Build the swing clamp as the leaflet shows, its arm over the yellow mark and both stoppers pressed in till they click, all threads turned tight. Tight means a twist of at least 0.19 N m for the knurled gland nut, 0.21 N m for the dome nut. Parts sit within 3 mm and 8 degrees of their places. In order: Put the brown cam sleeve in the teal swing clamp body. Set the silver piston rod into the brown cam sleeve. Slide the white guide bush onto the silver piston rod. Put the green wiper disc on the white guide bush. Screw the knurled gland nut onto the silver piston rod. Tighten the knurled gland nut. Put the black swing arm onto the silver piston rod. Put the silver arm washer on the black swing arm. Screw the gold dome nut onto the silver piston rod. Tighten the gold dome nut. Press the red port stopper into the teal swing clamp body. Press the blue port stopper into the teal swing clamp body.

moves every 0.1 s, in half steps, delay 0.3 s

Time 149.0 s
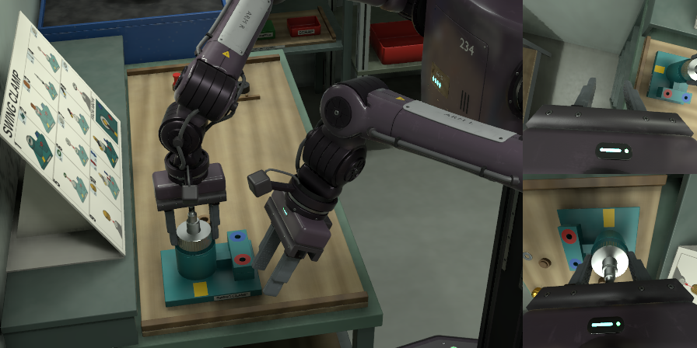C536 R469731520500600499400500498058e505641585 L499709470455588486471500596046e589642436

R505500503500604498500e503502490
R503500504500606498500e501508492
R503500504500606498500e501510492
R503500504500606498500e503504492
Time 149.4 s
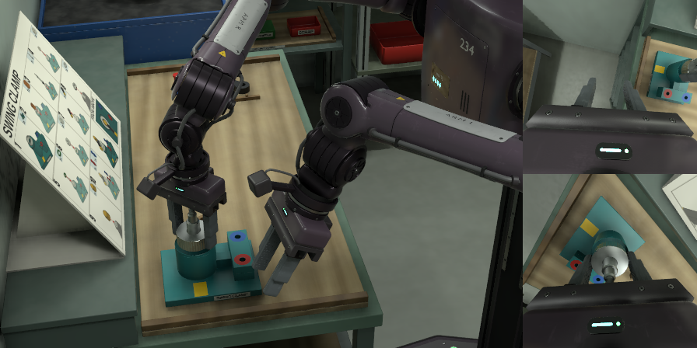C536 R469731520500600500423500564058e504642585 L499709470455588486471500596046e589642436

R503500504500604500500e503502492
R503500504500606500500e501506494
R503500504500606500500e501506494
R503500504500606500500e501504496
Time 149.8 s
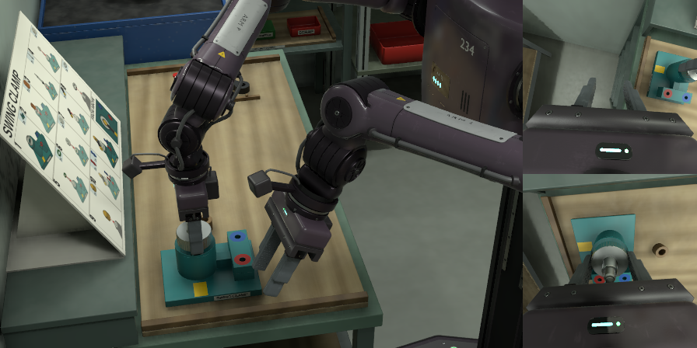C536 R469731520500600500503500600058e504642584 L499709470455588486471500596046e588642436

R503500504500604500500e503502492
R503500506500604500500e501506492
R503500506500606500500e501506492
R503500506500606498500e501506492
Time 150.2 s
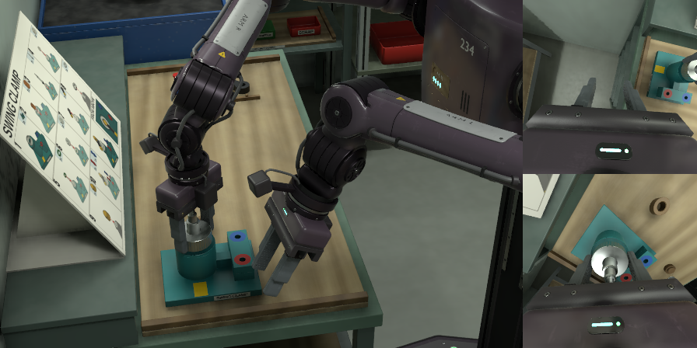C536 R469731520500600500567500574058e504643584 L499709470455588486471500596046e588642436

R505500505500606498500e501506492
R505500505500606498500e503502490
R505500505500604498500
R505500505500604498500e501508490
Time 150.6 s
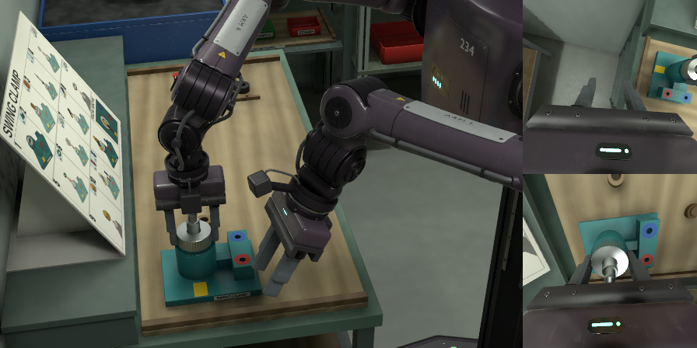C536 R469731520500600500600500493058e504643584 L499709470455588486471500596046e588642436

R505500505500598498500e504498487
R505500505500562498500
hold
R500500502500506500500
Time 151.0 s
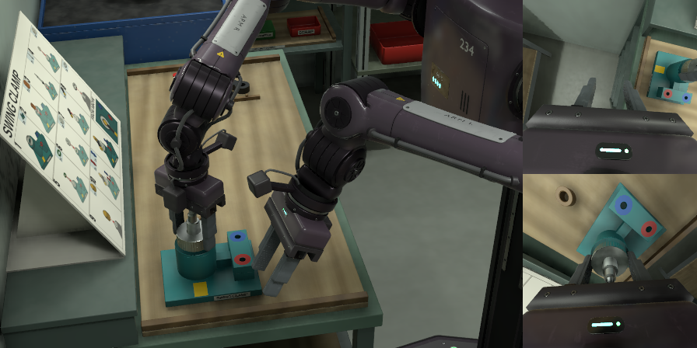C536 R469731520500600500566500425058e505642584 L499709470455588486471500596046e588642436

hold
hold
R502500502500498500512
R502500502500496500500
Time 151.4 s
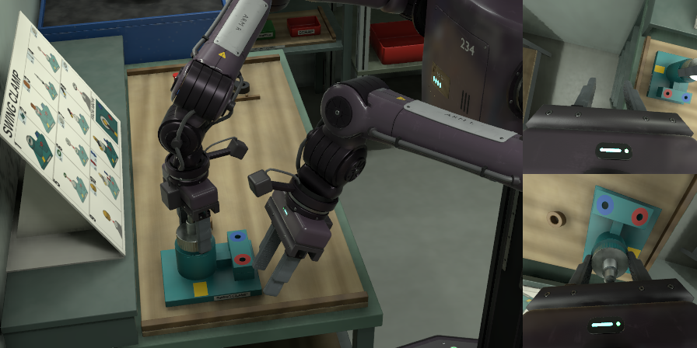C536 R469731520501600500550500414057e505643584 L499709470455588486471500596046e588642436

R502500502500490500500
R503500504500480500500
R503498504498448500500
R501498504498418500500e509482491
R501496504500404500500
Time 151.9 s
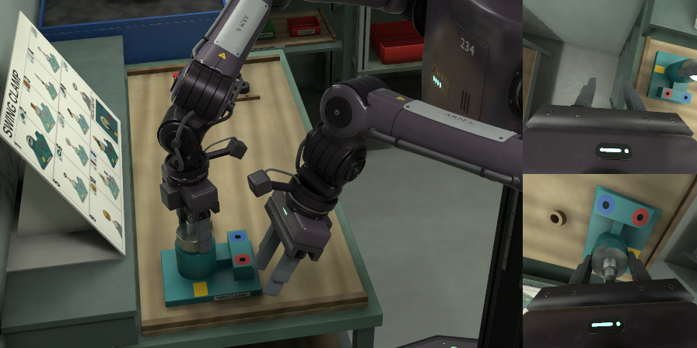C536 R469731520501600500554500416065e505643584 L499709470455588486471500596046e588642436

R503496504500402500500
R502498502498404500500
R503500504498404500500e503498494
R503498504500402500500e501506494
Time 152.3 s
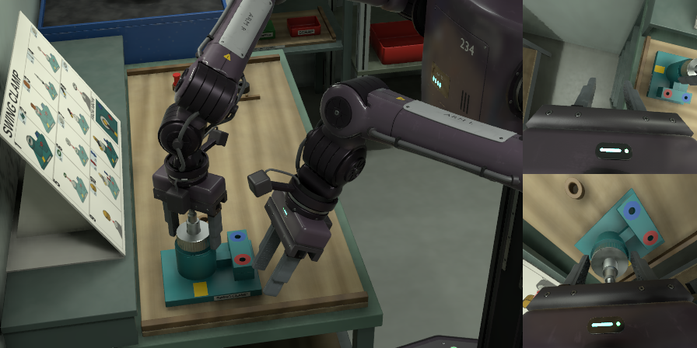C536 R469731520501600500596499472069e507638583 L499709470455588486471500596046e588642436

R501498504500402500484
R500498502498402500500e499506496
R502498502498410500500
R503500504500448500500
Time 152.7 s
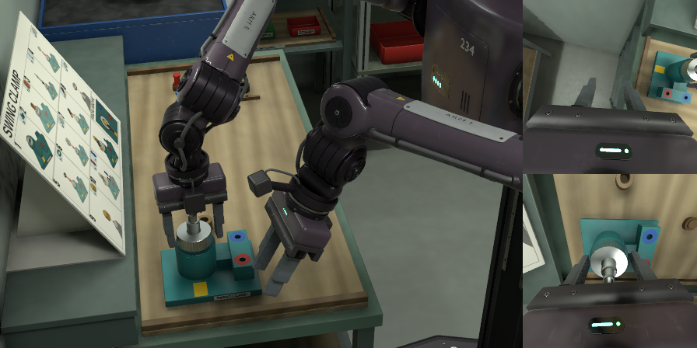C536 R469731520501600500593499536069e507637583 L499709470455588486471500596046e588642436

R503498504500492502500
R503498504500534500500
R503498504500564500500e495516497
R503500504500578500494
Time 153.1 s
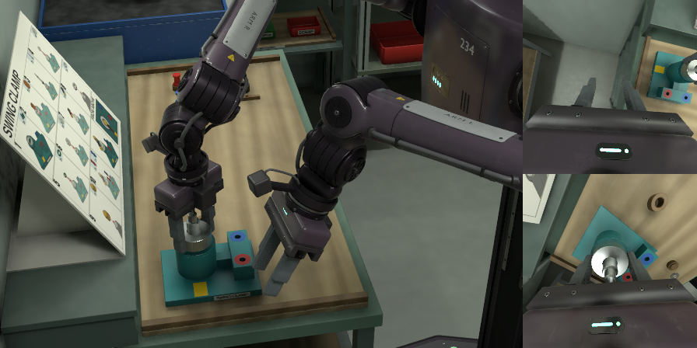C536 R469731520500600500565500576057e507636582 L499709470455588486471500596046e588642436

R503500506500582500500
R503500506500582500500
R505500503500578500500
R505500503500550498500
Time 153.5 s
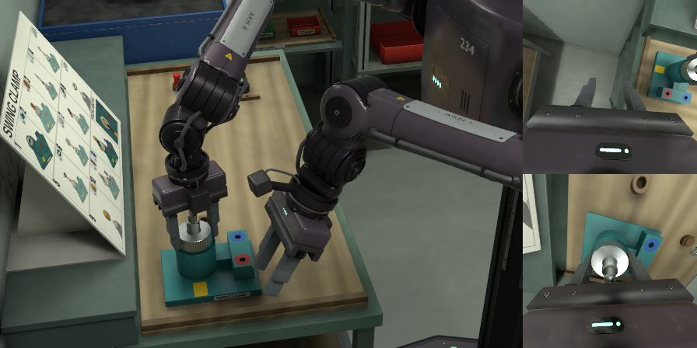C536 R469731520500600500594500534058e506639583 L499709470455588486471500596046e588642436

hold
hold
R505500505500502500522
hold
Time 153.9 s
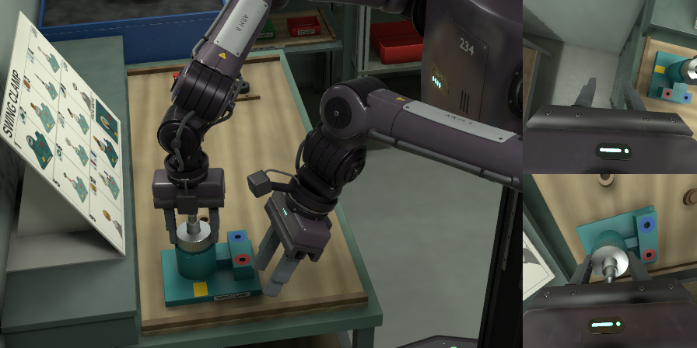C536 R469731520500600500600500498057e505642584 L499709470455588486471500596046e589642436

hold
hold
hold
hold
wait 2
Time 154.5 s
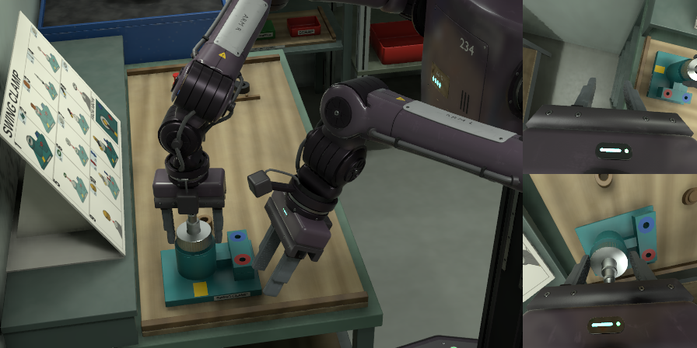C536 R469731520500600500600500498079e504642585 L499709470455588486471500596046e589642436

hold
R501478506500498500500
R498456514502496502465e510472499
R491440538503492504500
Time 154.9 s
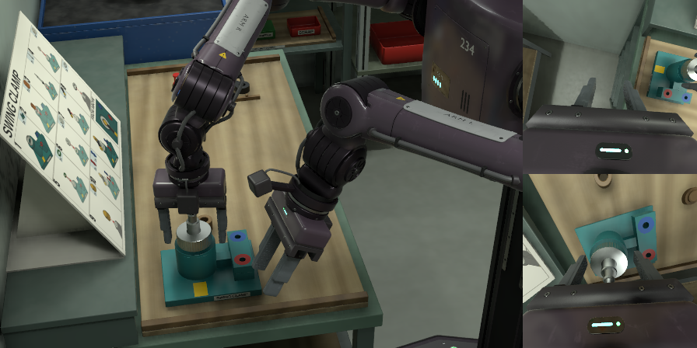C536 R469731520500600500600500497079e505642584 L499709470455588486471500596046e588642436

R487438564503488506500
R478460590505484505500
R472488605507480507500
R471508609507476509500e496484569
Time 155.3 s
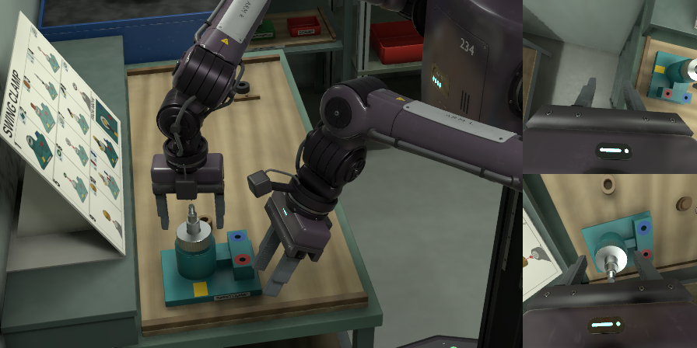C536 R468722526498600501600502502079e505634591 L499709470455588486471500596046e588642436

R473518607509476509500
R474526605509476509500
R472532603509478507500
R474536603509480507500
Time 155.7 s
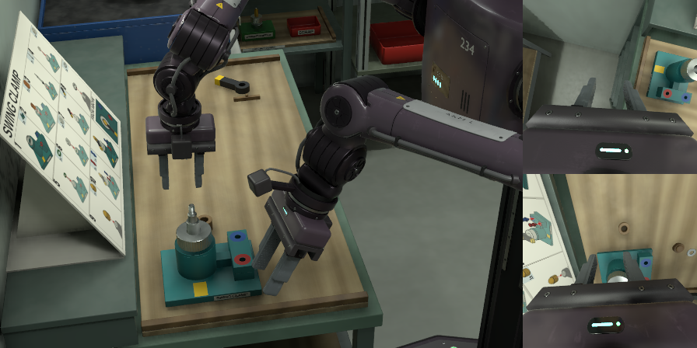C536 R462719545493600505598507516044e504630604 L499709471455588486471500596046e588642436

R476538602509480507500
R480536604509480507500e501526566
R486532605509482507500e505536576
R497528605509482507500e513534579
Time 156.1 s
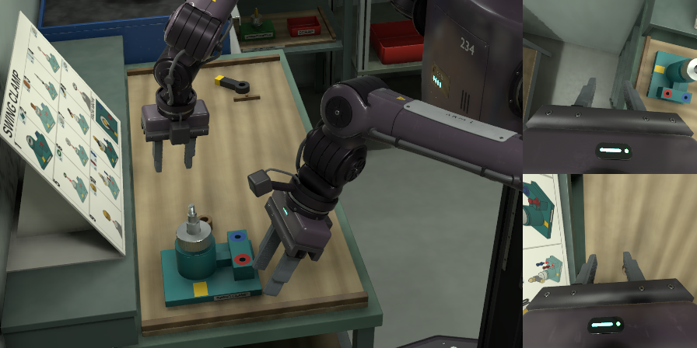C536 R455728570485598510593511535044e505631623 L499709470455588486471500596046e589642436

R505524608509480505500e522534582
R513516607511480505500e531538589
R521512608513480506500e539538587
R527508607513480506500e548532582
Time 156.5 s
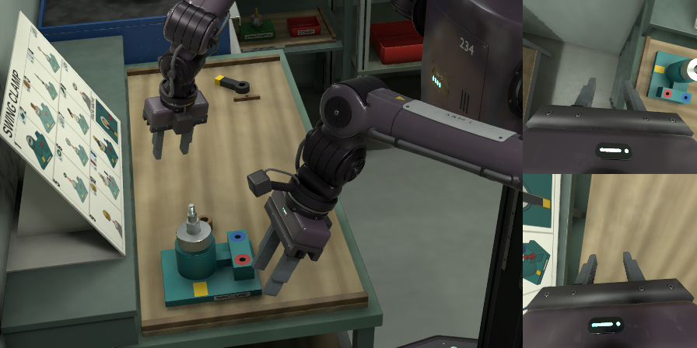C536 R453735594478597514586512550044e508639642 L499709471455588486471500596046e589642436

R531504605511480507500e560542584
R537500602511482505500e572550585
R540498601511484505500e582554577
R542498599510484503500e591562570
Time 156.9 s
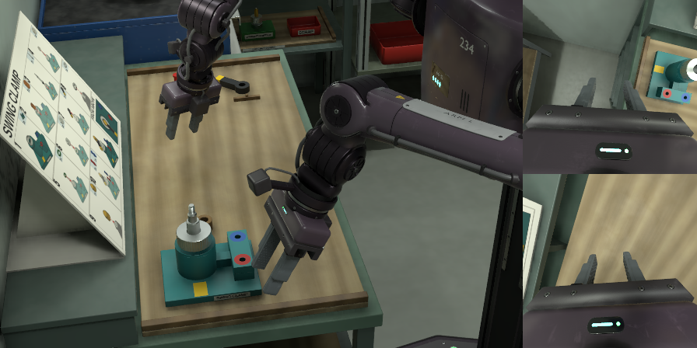C536 R457738618472594518577510563044e520648663 L499709471455588486471500596046e588642436

R544498599510486503500e597568559
R544496601510486503500e604560548
R544494599510486503500e604542534
R547496603510488503500e607520525
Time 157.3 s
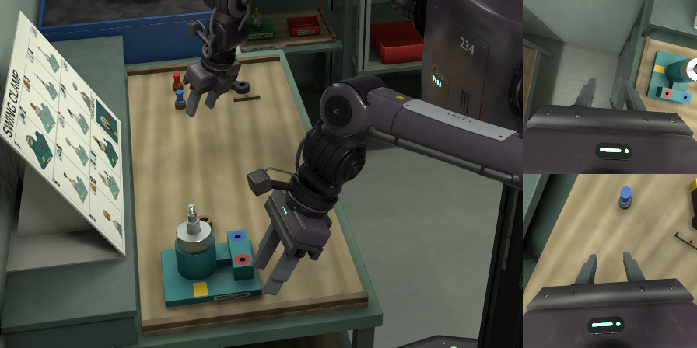C536 R464737637467592521568508573044e535658676 L499709471455588486471500596046e588642436

R542496599508490503500e601502518
R539498589508490503500
R533504576508492503500
R523512551506494501500
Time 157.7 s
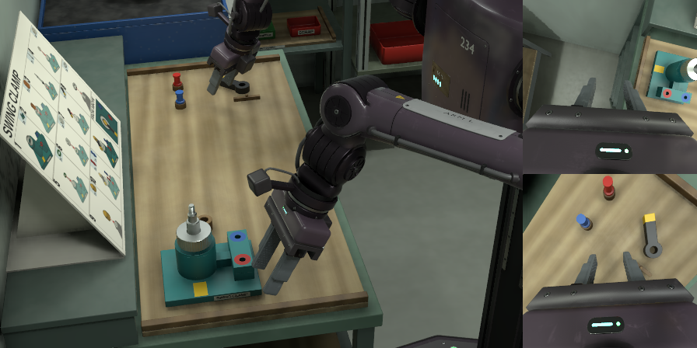C536 R475737663463590524560503580044e566668685 L499709471455588486471500596046e588642436

R514518528
R506512511
hold
R504498497
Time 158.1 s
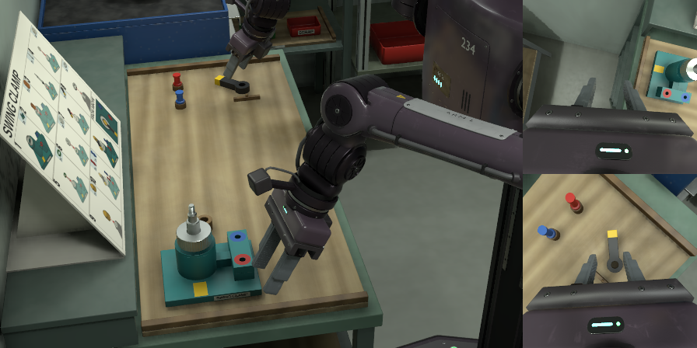C536 R481739677460588526555500584044e578668685 L499709471455588486471500596046e588642436

hold
hold
hold
R502498498
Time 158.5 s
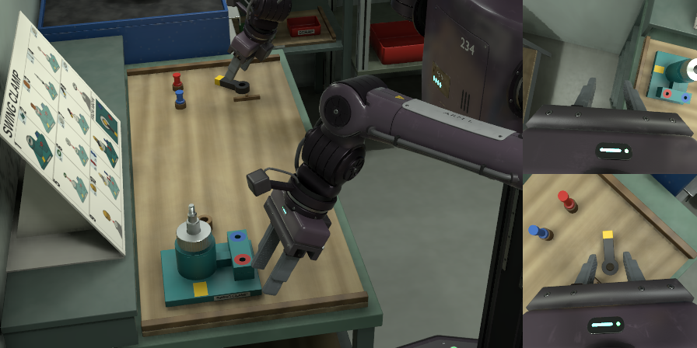C536 R481740678460588526555500583044e578668685 L499709471455588486471500596046e588642436

R501498494
hold
hold
hold
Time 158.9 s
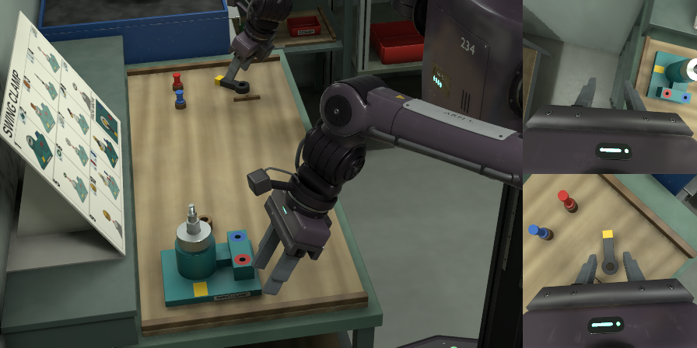C536 R481740678460588526555500583044e578668685 L499709471455588486471500596046e588642436

R498512502
R493526507
R489530508
R489526508500500502460e488506500
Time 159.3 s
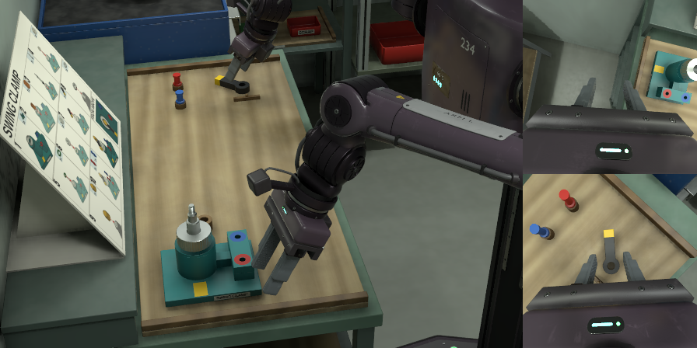C536 R481741678460588526555500583044e577668685 L499709471455588486471500596046e588642436

R493518505500500502460
R497512505500500502460
R500506500500500500500
R502500500500500500465
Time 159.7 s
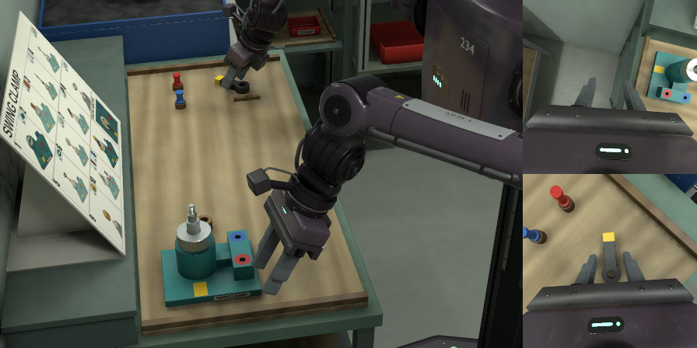C536 R478747679460588527555500583044e575668685 L498709471455588486471500596046e588642436

hold
hold
hold
hold
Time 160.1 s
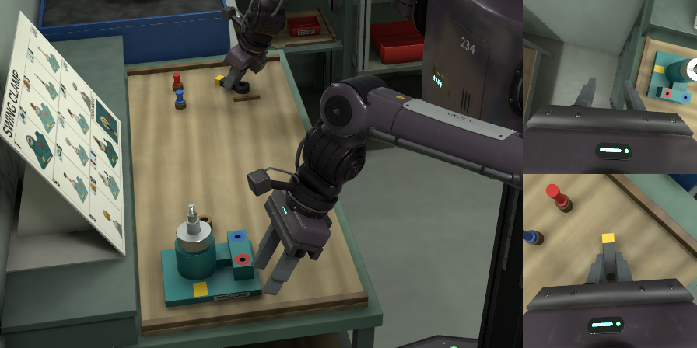C536 R478749680460588526555500583020e575669685 L499709471455588486471500596046e588642436

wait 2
R504488497
R503476495
R501458482500496498500
R501446462501490496500
R498454430501480492500
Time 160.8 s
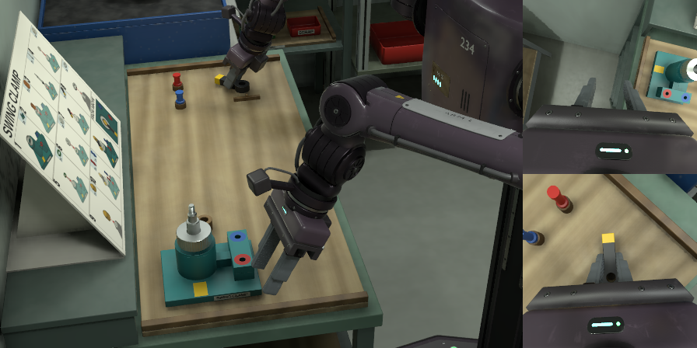C536 R478747680460588526555500583020e575668685 L499709471455588486471500596046e588642436

R497468404502474488500e439496498
R495484392502470488500
R495496392500470488500
R497502391500470488500
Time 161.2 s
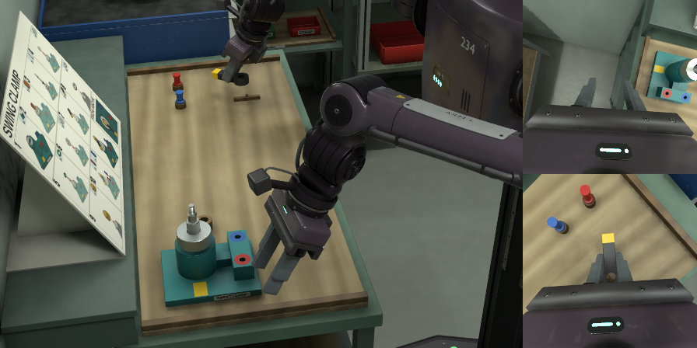C536 R477738666462590522543496590020e568667685 L499709471455588486471500596046e588642436

R499502391501470490500
R499502391499468490500
R497502389498466488500
R497502391499464490500
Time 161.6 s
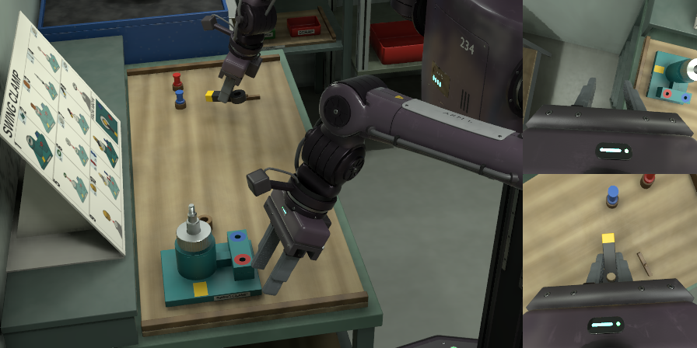C536 R476738642466593514521493597020e551664683 L499709471455588486471500596046e588642436

R497502391499464490500
R499500391497462490500e422482450
R499498391497460492500e426480446
R497490391495458493500
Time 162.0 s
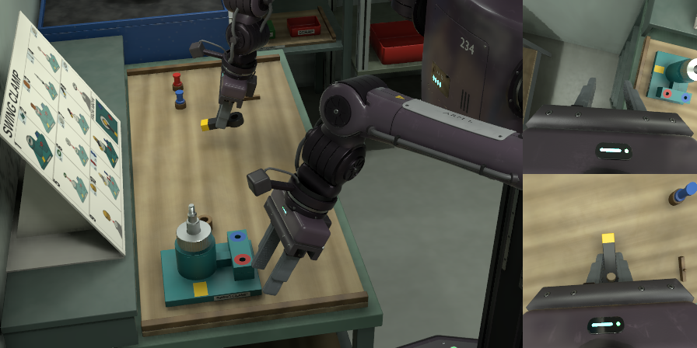C536 R474740618472596505494493600020e534661675 L499709471455588486471500596046e588642436

R499484391495458493500
R497478391495456495500
R497472395493454495500
R498462397494456497500
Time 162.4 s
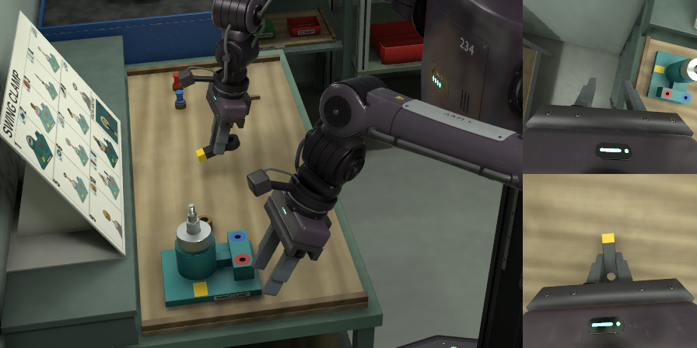C536 R474739594478597494462497593020e519657663 L499709471455588486471500596046e588642436

R498454401492460499500e461476439
R499446405492460499500e468472442
R499440409492460499500e472474443
R500434413490460499500e478466443
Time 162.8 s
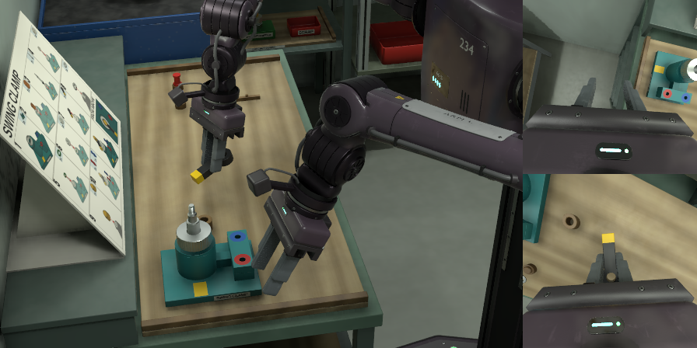C536 R472732571485598484434503575020e509653650 L499709471455588486471500596046e588642436

R498430415490460501500e484454444
R499430417488458504500e488458443
R500432413486456504500
R500436411487454506500
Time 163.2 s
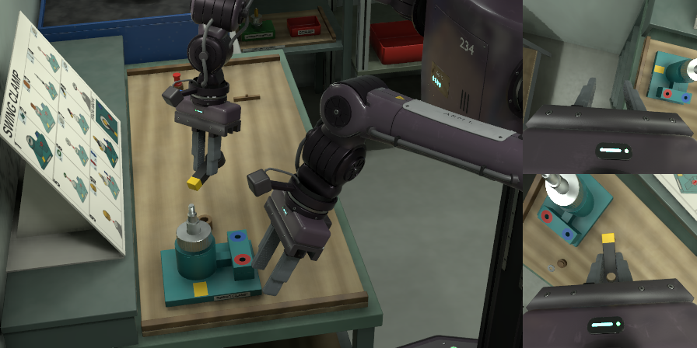C536 R472720553491596475416507554020e505648641 L499709471455588486471500596046e588642436

R499440409485452506500
R499452405483452508500
R497468404483454510500
R499504423485464508500
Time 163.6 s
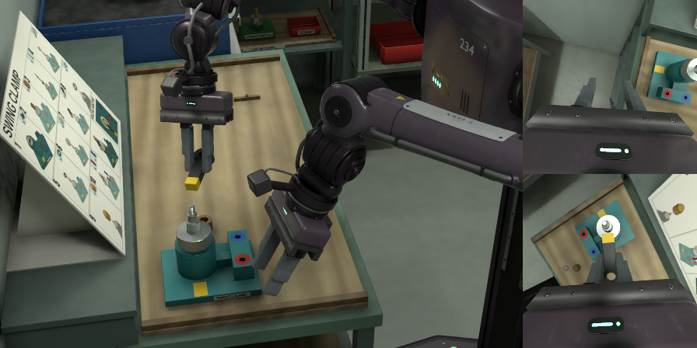C536 R471704531500593463402507516020e502639625 L499709471455588486471500596046e588642436

R501536447489476506500
R501544476492486503500
R501534494494492503500
R503518504
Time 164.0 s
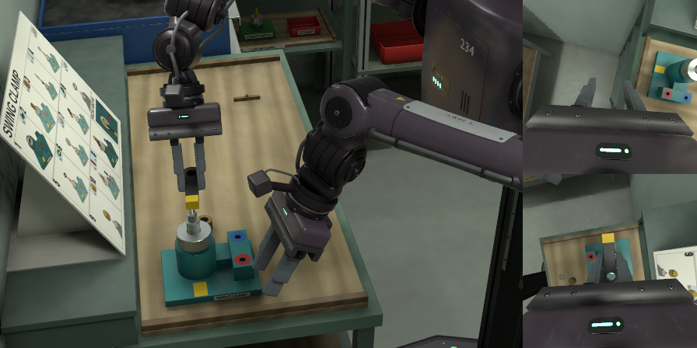C536 R471703514507589455401502490020e501639615 L499709470455588486471500596046e588642436

hold
hold
hold
hold
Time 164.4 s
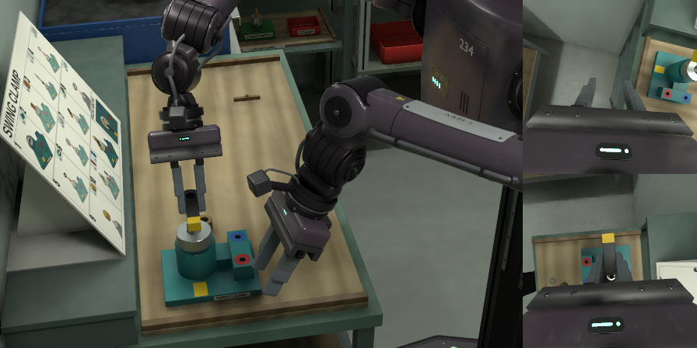C536 R471710512508587452401500484020e499644613 L499709471455588486471500596046e589642436

hold
R501496506
hold
hold
hold
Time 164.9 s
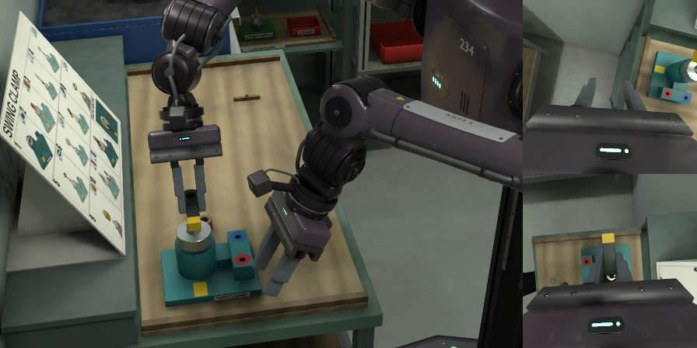C536 R470710512508588452401500484020e499644613 L499709470455588486471500596046e589642436

R503502504
R503510506
R503520506
R503526504
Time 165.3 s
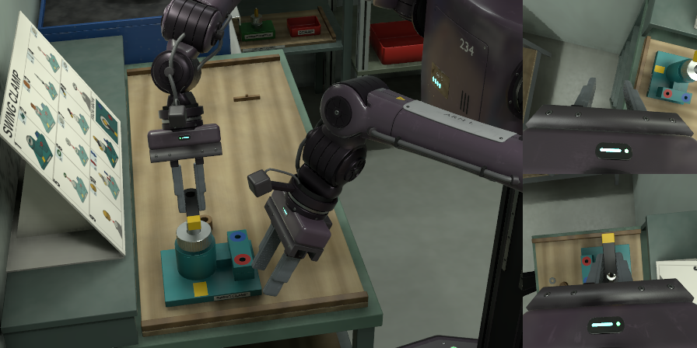C536 R470710512508588452401500484020e499644614 L499709470455588486471500596046e589642436

R502524502
R502520502500500500524
R502518502
R503518504
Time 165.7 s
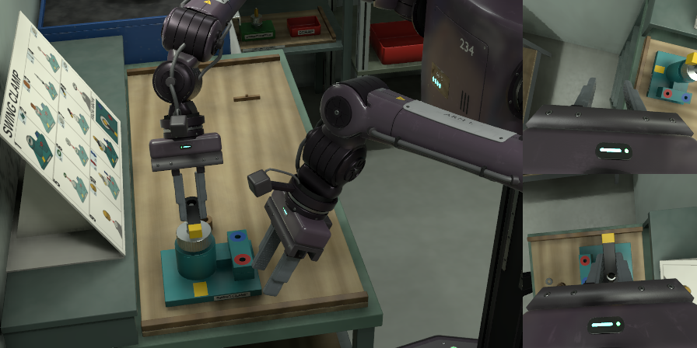C536 R470715513508588452401500484020e499646614 L499709471455588486471500596046e589642436

R503510504
hold
hold
hold
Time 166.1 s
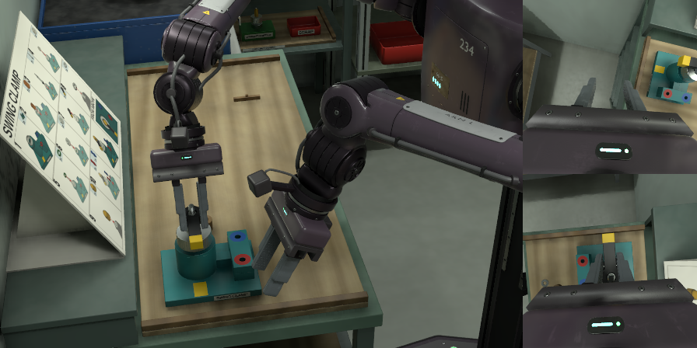C536 R470719513508588452401500484029e498648614 L499709470455588486471500596046e589642436

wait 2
R506478503502496502500
R515458508505494503500
R539454519511488509500
R565464531518482512500
